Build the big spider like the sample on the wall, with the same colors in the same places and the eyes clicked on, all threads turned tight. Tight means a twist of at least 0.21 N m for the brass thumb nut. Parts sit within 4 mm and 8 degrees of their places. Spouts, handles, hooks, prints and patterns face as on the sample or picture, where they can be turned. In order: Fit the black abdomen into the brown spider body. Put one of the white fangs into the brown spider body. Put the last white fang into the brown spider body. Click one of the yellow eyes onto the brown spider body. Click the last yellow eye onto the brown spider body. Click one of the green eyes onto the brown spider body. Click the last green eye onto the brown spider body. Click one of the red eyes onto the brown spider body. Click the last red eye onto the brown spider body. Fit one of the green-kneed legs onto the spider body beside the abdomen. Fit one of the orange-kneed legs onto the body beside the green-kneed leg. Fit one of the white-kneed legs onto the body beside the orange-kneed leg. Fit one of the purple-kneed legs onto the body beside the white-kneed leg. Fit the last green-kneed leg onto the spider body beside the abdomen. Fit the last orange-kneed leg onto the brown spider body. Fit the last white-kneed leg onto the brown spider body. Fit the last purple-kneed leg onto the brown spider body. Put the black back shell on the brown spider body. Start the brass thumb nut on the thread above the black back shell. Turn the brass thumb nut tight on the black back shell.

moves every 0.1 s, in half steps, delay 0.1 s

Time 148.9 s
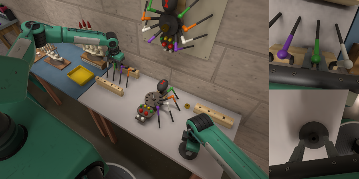C550 R546694320500600500467500406048e578619235 L458687452501600502418500557011e374598423

L498472499
L498458499500504497500
L500450497500510500500
L504442491500530500500
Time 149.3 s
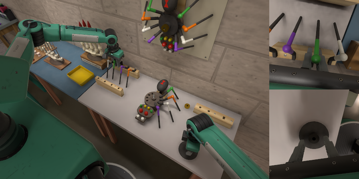C550 R546694320500600500467500406048e578619235 L458681452502600502419501558011e373596423

L514436480500552500500e502474497
L526436467500564500500e512470496
L539444452500570500500
L550460437500574500500
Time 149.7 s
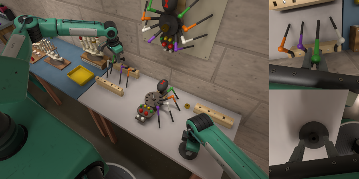C550 R546694320500600500467500406048e578619235 L462668447503600501447501585011e372591423

L554476431502574501500
L551494421502572501500e547498499
L544512414499572502500e547504499
L533534406500572500500e539516501
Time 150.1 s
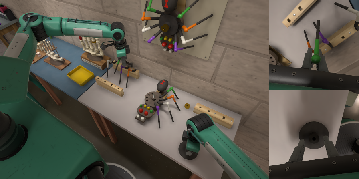C550 R547694320500600500467500406048e578619235 L473665432502600500499500600011e380589422

L524552401500572500500e533526502
L522558407500572500500e539530501
L534552421498570499500e551528497
L558536443500568500500
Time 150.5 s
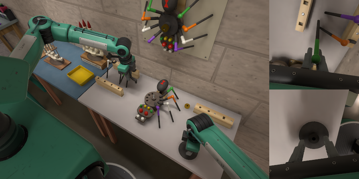C550 R546694320500600500467500406048e578619235 L479675412502600499550500586011e388593422

L580516464500566500500
L600498483500568500500
L603492497500568500500
L581496504500566500500e580516474
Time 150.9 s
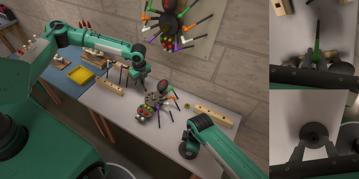C550 R547694320500600500467500406048e578619235 L498678405501600497586501551011e405598420

L553504505501560498500e557510479
L527510504501544498500e531514488
L506512502501526498500e513516495
L499506502
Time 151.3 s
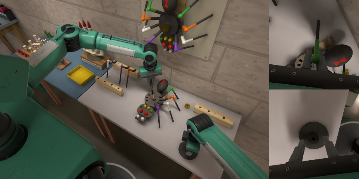C550 R547694320500600500467500406048e578618235 L508680406500600497599501516011e418601415

hold
hold
hold
hold
hold
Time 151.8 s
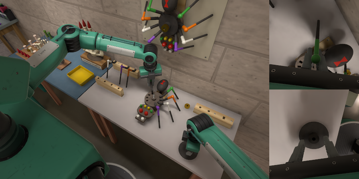C550 R547694320500600500467500406048e578619235 L508681406500600497599500513011e418602415

hold
L494498501
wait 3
L498498499
L502500497
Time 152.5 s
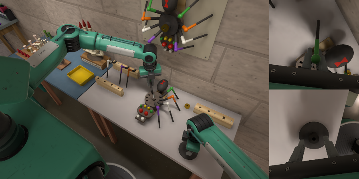C550 R547694320500600500467500406048e578619235 L508681406500600497599500513011e418602415

L502502497
L501504498
L498504499
L498508499
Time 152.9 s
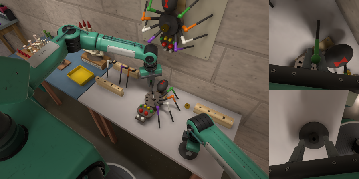C550 R547694320500600500467500406048e578619235 L509682406500600497599500513011e418602415

L496510499
L496510499
L497508500
L497510500
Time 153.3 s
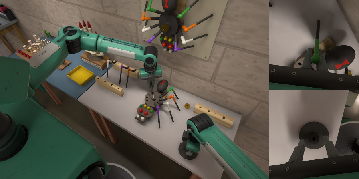C550 R547694320500600500467500406048e578619235 L509684406500600497599500513011e418604415

L497510500
L497510500
L497510500
L497510500
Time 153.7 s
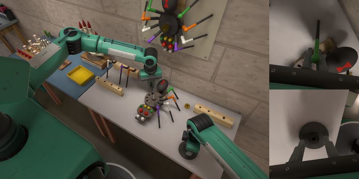C550 R547694320500600500467500406048e578619235 L509686406500600497599500513011e419605415

L497508500
hold
hold
L497498500
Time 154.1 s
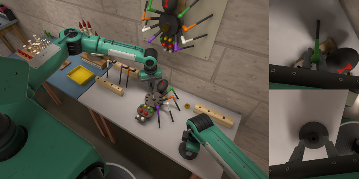C550 R546694320500600500467500406048e578619235 L509687406500600497599500513011e419606415

hold
hold
hold
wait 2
L497500500500500500510
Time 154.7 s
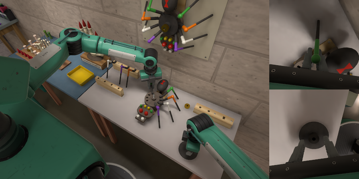C550 R547694320500600500467500406048e578619235 L509687406500600497599500513011e419606415

hold
hold
L498498499
L498488499
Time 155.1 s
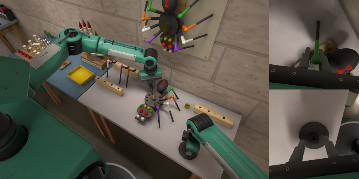C550 R547694320500600500467500406048e578619235 L509687406500600497599500513021e419606415

L498474499
L497458498
L498450496500498500500
L497456483500488500500
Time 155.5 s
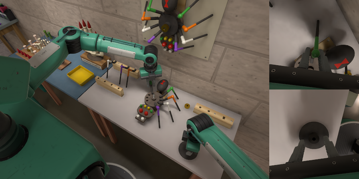C550 R547694320500600500467500406048e578619235 L509681406500600497599500513021e418604415

L495478462500472500500
L489498446500454500500e501488498
L482514436501440498500e504492498
L472514450501434498509e493494503
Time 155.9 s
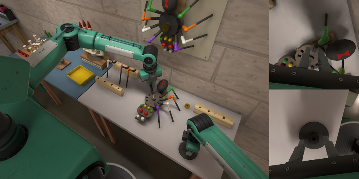C550 R547694320500600500467500406048e578619235 L508678398501600498593500538021e418600415

L463504479498434499500e476494510
L453484521498432499500e457484516
L443470555498430499500e439480520
L440460580498430499500e429476521
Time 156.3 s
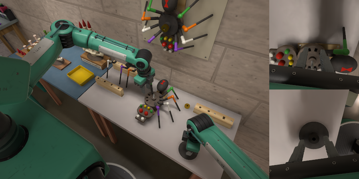C550 R547694320500600500467500406048e578619235 L499678396502600499563500578030e412597417

L442454596498430499500
L449460596500430500500
L463468587500430500500
L476478576500428500500e479488502
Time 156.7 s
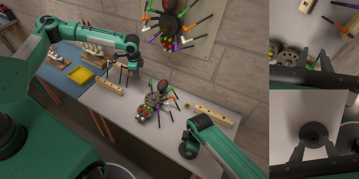C550 R546694320500600500467500406048e578619235 L488669416503600500516500599030e397592421

L481488565500428500500
L481496558500430500500
L478504551500430500500
L476516544500428500500e492504501
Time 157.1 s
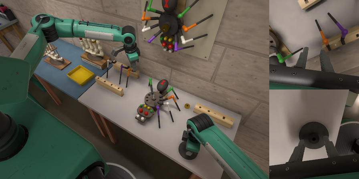C550 R547694320500600500467500406048e578619235 L485667430503600501464500593030e393591421

L476526534500428500500e492506501
L480532525501436498500e496510502
L488538514501450498500
L495542504500468500500
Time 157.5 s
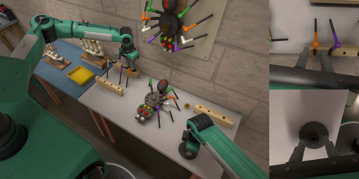C550 R547694320500600500467500406048e578619235 L481673437502600502424500565030e391592422

L498546499500486500500
L498542499
L496536499
L498522499
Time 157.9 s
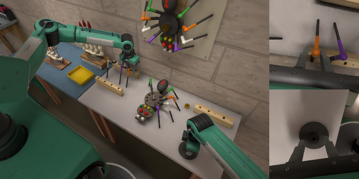C550 R547694320500600500467500406048e578619235 L480683437501600502418500557030e392597422

L498508499
hold
hold
hold
L496496499500500500470
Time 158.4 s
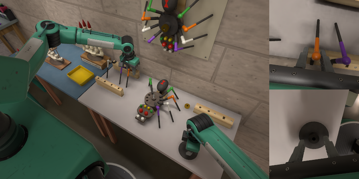C550 R547694320500600500467500406048e578619235 L480685437501600502418500557030e392599422

hold
L497498498
hold
L497496498
L497484498
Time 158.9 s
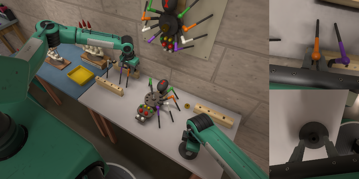C550 R547694320500600500467500406048e578619235 L480685437501600502418500557011e392598422

L497470498
L498460499500502500500e500476497
L500458497500510500500
L502462487500530500500
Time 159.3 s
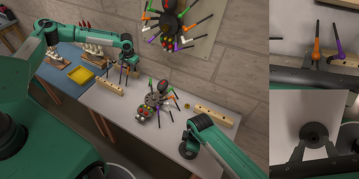C550 R546694320500600500467500406048e578619235 L480680437501600502418500558011e391595422

L503474475500552500500
L508486461500566500500
L513498450500570500500e516504499
L517502441500572500500e521504498
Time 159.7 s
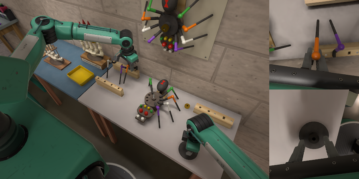C550 R547694320500600500467500406048e578619235 L481674432502600502442500581011e390593422

L517502441500572500500e520500497
L512508445500570500500
L508516444500570500500
L509520445500570500500
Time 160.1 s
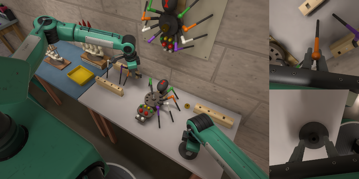C550 R547694320500600500467500406048e578619235 L485676420503600500491500600011e394594422

L515516444500570500500e530514496
L532498444500570500500e546502491
L549482449502568501500
L551484460502564501500
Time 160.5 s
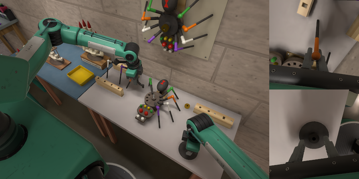C550 R546694320500600500467500406048e578619235 L489678408503600499542500591011e399596421

L539492473500558500500
L519506487498540499500
L505512496498522499500
L498510499501508498500
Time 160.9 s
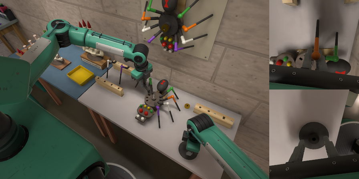C550 R547694320500600500467500406048e578619235 L498677402502600498575500566011e408597419

hold
hold
L497498500500500500500
hold
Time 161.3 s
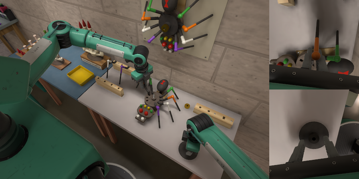C550 R547694320500600500467500406048e578619235 L498678402502600498577499564011e408598419

hold
L500502500
L500506500
L500508500
L498510499
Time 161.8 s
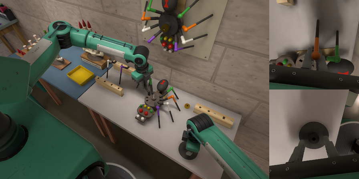C550 R547694320500600500467500406048e578619235 L498679402502600498577500564011e409599419

L498510499e507500497
L498510499e507500497
L497510500e506510499
L496512499e506510499
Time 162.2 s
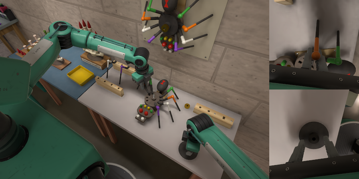C550 R547694320500600500467500406048e578619235 L499681402503600498577500563011e409599418

L496512502
L497510500
L497510500
L497510500
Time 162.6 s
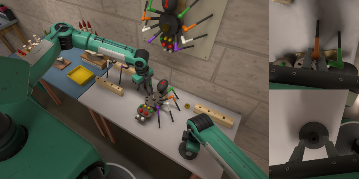C550 R547694320500600500467500406048e578619235 L499684402502600497577500563011e409601418

hold
hold
L497500500500500500500
hold
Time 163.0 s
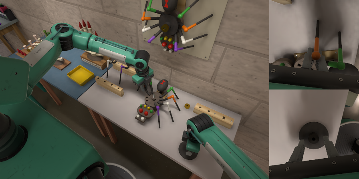C550 R547694320500600500467500406048e578619235 L499685402502600498577500563011e410601418

hold
hold
hold
L498498499
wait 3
L497498500500500500510
hold
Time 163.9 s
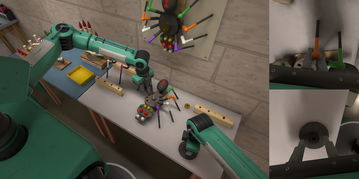C550 R547694320500600500467500406048e578619235 L499685402502600498577500563011e410601418

hold
hold
L498494499
L496482499498500499500
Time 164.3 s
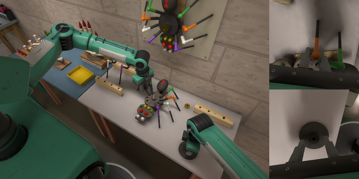C550 R547694320500600500467500406048e578619235 L499685402501600498577500563021e410601418

L494466501
L494454501500496500500
L490444507500486500500
L471436526500470500500e465466507
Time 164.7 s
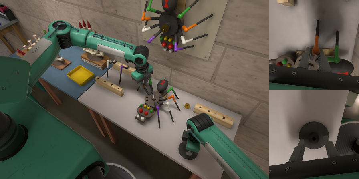C550 R547694320500600500467500406048e578619235 L498677402502600498576500565021e409598418

L451434548500458500509e443460511
L430434568500452500500e425462513
L419440580500446500500e413468512
L416456587500442500500e415478509
